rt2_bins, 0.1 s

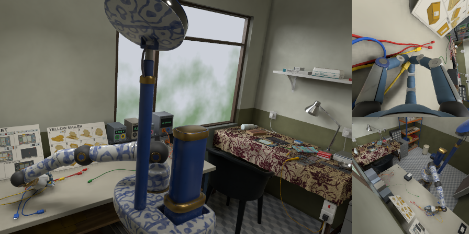R 561 357 29, 57 -65 -50, -49 -76 44, 5, tips 0 -13 145, 6 3 142, -9 8 145. Base. Camera -876 666 818, 75 -61 -26, -61 -79 9

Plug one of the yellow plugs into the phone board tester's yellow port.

0 128 128 132 128 128 128 255 128 128 128 128 128 128 128 128 128 128 128 128
